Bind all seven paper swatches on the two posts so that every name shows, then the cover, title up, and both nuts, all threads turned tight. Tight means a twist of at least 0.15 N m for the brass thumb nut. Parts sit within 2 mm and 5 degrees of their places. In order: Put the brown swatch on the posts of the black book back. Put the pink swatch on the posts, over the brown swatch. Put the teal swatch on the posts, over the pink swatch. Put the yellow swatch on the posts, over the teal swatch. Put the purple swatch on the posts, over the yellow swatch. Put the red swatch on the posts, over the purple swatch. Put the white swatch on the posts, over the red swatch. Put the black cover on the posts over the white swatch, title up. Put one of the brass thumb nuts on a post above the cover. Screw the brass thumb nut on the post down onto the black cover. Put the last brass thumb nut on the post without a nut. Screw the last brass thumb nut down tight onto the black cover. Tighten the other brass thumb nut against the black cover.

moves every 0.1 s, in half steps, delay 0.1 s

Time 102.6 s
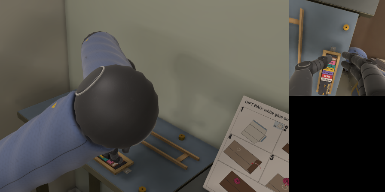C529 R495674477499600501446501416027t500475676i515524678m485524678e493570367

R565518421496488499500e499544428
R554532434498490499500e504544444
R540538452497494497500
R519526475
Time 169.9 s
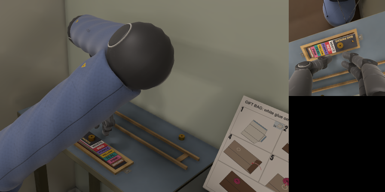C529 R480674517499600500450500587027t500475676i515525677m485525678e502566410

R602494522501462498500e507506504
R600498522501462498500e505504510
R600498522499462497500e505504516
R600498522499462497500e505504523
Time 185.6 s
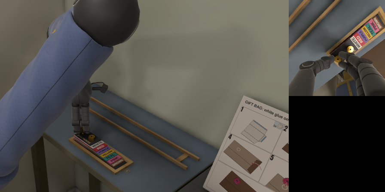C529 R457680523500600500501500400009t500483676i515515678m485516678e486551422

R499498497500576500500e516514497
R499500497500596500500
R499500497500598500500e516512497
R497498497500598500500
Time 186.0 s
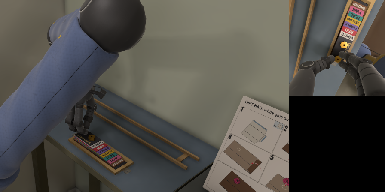C529 R458680522500600500442500418009t500483676i515515678m485516678e489553421

R496498499500600500500e515512499
R496500499500598500500
R497500497500598500500e514512496
R495498496500600500500
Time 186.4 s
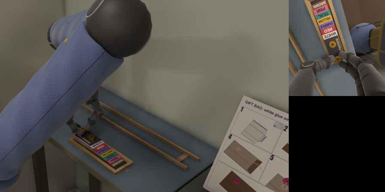C529 R457680521500600500403500478009t500483676i515515678m485516678e492556422

R494496498500596500500e514510496
R494498498500592500500
R496498499500572500500
R496500501500548500500e507506498
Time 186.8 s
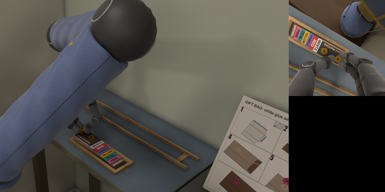C529 R457680521500600500408500540009t500483676i515515678m485516678e495558422

R496498501500536500500
R496498501501532498500
R497498501500490500500
hold
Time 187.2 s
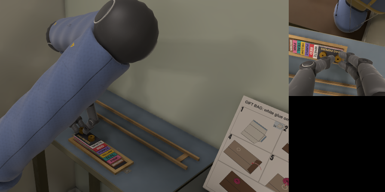C529 R457680521500600500415500553009t500483676i515515678m485516678e495558422

hold
hold
hold
Rt500505498i500497499m500497499
R498498499500502500500t500501500i500499500m500499500
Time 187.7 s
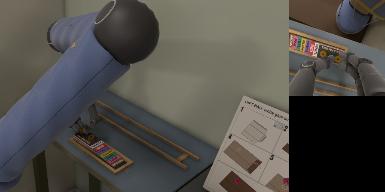C529 R457680521499600500413500549010t500483676i515515678m485516678e495558422

Rt500499500i500501500m500501500
Rt500498500i500502500m500502500
Rt500497500i500503500m500503500
hold
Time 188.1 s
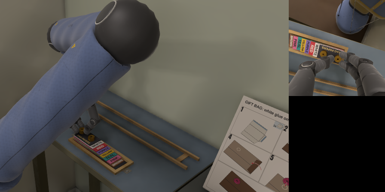C529 R457680521499600500413499550014t500481677i515517678m485518678e495559421

Rt500499500
R497498501i500502500
hold
R497498503
R497498503501488498500e493494502
R499498502499452497500
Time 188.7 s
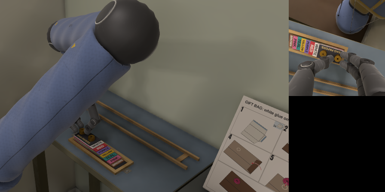C529 R457680521500600500412500547017t500479677i515519678m485519678e494558422

R499496502498418499500e491490497
R499496504500404500500
R499496504500402500500e489492496
R499498502498402499500
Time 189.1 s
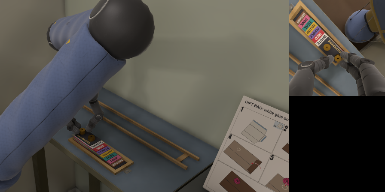C529 R457680522500600500401500484017t500479677i515520678m485519678e492556422

R499498504498404499500e487490500
R498498506500404500500
R497498503500402500500e490490499
R497498503500402500500
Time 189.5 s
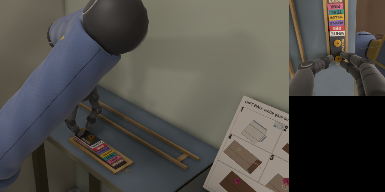C529 R457680522500600500436500423017t500479677i515520678m485519678e489553422

R496498505498402499500e487488500
R497498503498404499500
R495498502500402500500e486488497
R495498502500402500500
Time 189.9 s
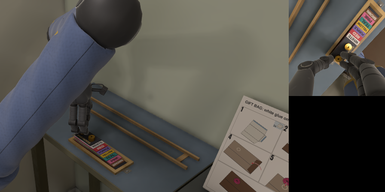C529 R457680523500600500503500400017t500479677i515520678m485519678e486551423

R495498502500404500500e488490498
R496498501500404500500
R494498500498402499500e486490497
R494498500498402499500
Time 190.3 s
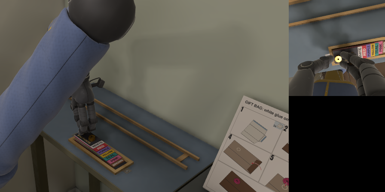C529 R456680523500600500568500427017t500479677i515520678m485520678e483548423

R494500500500402500500e486490497
R496500501500402500500
R496500499500404500500
R496500499498402499500e488492498
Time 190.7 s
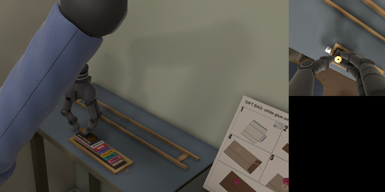C529 R456680523500600500599500489018t500479677i515520678m485520678e480546422

R496500499498402499500
R494500498498404499500e484490497
R497500497500410500500
R497498497500442500500
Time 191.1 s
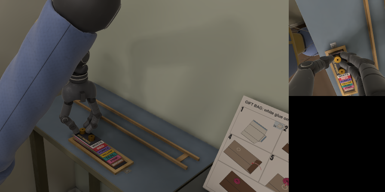C529 R455680522500600500583500556018t500479677i515520678m485520678e476544422

R498498499
hold
R497498501500500500500
hold
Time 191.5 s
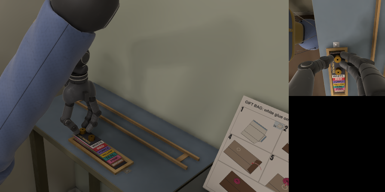C529 R456680522500600500577500564018t500479677i515520678m485520678e476544422

hold
Rt500505500i500495500m500495500
R497498501498506499500i500494500
R497498503500540500500t500505500m500498500e504502506
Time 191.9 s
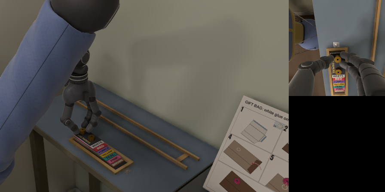C529 R456680522500600500578500563013t500482677i515516678m485518679e476544422

R497500503500576500500t500500499i500494499m500500499
R497500503500594500500i500494499e518512502
R499500504502598501500t500502499i500499500m500497499
R499498504503598499500t500506499m500494499e517512500
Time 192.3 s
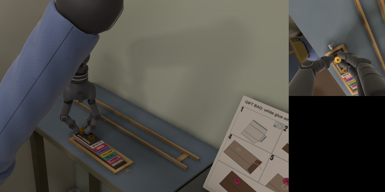C529 R455680523500600500600500505011t500481677i515510678m485519678e479546423

R499498502501600498500t500508498i500501500m500493498
R499498504500598500500e516512503
R501498503500598500500i500499499m500493498
R502498501501598498500t500505498i500498499e518512498
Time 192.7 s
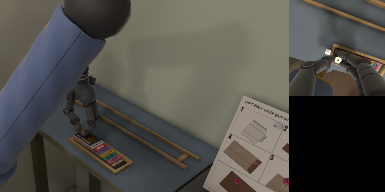C529 R456680523500600500578500437009t500484677i515512678m485519679e482548423

R500498500503598499500
R499498502502600501500e518512498
R500498500500598500500
R500498500500598500500
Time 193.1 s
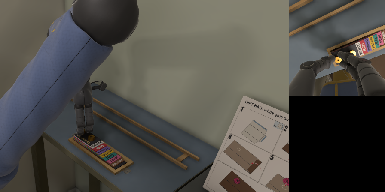C529 R457680523500600500517500402009t500484677i515511677m485519679e486550423

R500498500501598498500e518514498
R500498500501598498500
R498498499500598500500e514512496
R499498497500598500500
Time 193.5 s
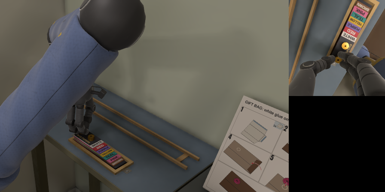C529 R457680522500600500448500415008t500484676i515511677m485519679e489553423

R499498497501598498500e515512494
R496498499503598499500
R496498499502598501500e516514497
R496498499500600500500
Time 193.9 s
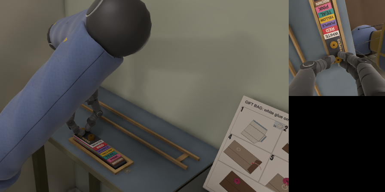C529 R457680522500600500404500471008t500484676i515511677m485519679e492556422

R496498499500598500500e513510500
R494498500500598500500
R494498498501598498500e513512498
R494500498501598498500e511512499
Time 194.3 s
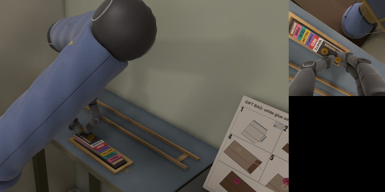C529 R457680521500600500409500542008t500484677i515511677m485519679e494558423

R494498500502598501500
R496498501502598501500i500500501m500492497e513512498
R496498501500598500500
R493498502500598500500e509510505
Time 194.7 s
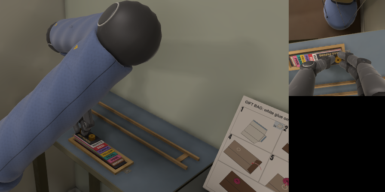C529 R456680521500600500459500591009t500484677i515511678m485519679e496560423

R495500502500598500500
R495498502501598498500e512512502
R495498502501596498500
R495498502502566501500e507506498
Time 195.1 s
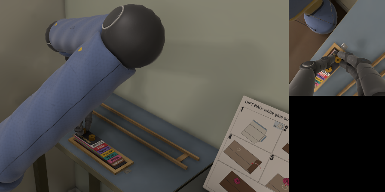C529 R456680521500600499529500596008t500484677i515511678m485518679e498562424

R497498501502528501500
hold
hold
Rt500504499i500499499m500494498
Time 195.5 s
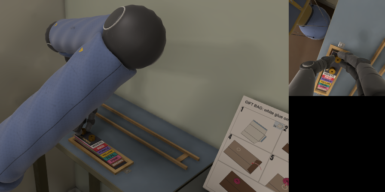C529 R455680521500600500541500591008t500484677i515511678m485518679e499562424

Rt500502499i500500499m500497499
Rt500499500i500501500m500501500
Rt500498500i500502501m500502500
Rt500497500i500504501m500503500
Rt500497500i500505501m500504500
Ri500504500m500503500
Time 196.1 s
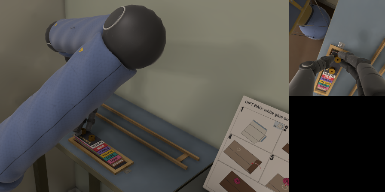C529 R455680521500600500540500591014t500481677i515513679m485521679e498562424

Ri500506500m500499500
hold
R497498501i500503500
R497498501498498499500m500498500
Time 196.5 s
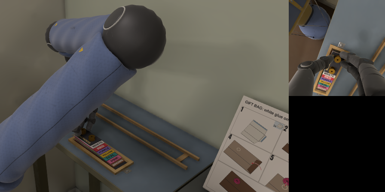C529 R456680521500600500540500591019t500479677i515519679m485521679e498562424

R499498502498468499500
R500496500500430500500
R499496497500408500500e495494490
R499496497498402499500
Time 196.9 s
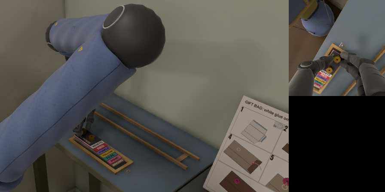C529 R456680521500600500508500600018t500479677i515520679m485520679e498561423

R500496500498400499500e489490494
R502498501498402499500
R502498501500402500500e491492490
R500498500500402500500
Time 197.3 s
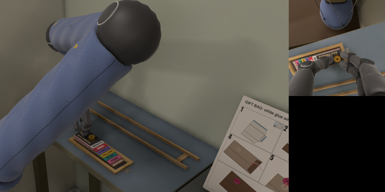C529 R457680521500600500440500580018t500479677i515520679m485520679e495559423

R500496500498402499500e491490495
R499498502498402499500
R499498504498400499500e490490499
R499498504498402499500
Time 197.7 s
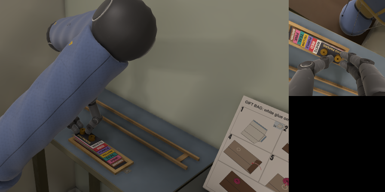C529 R457680521500600500402500520018t500479677i515520679m485520679e493557422

R499496504498402499500e488490498
R499498504500402500500e489490496
R499498504500400500500
R497498503498400499500e490492499
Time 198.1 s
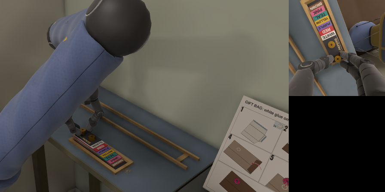C529 R457680522500600500413500450018t500479677i515520679m485520679e490554422

R497498503498402499500e487490500
R496498505500402500500
R496498505500400500500e490490499
R497500503498402499500
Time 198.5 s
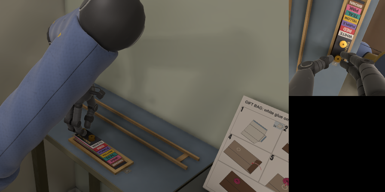C529 R457680523500600500469500405018t500479677i515520679m485520679e487552423

R495496502498402499500e485488499
R493496502499402502500m500500499
R494498500500402500500e486490497
R496500501500402500500
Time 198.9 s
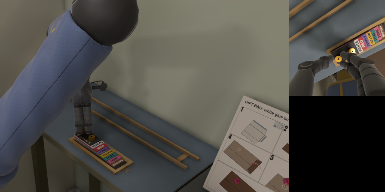C529 R456680523500600500539500408018t500479677i515520679m485520678e484549423

R495498502498402499500e484488499
R496498501498402499500
R494498500500400500500e484488497
R494500498499402502500
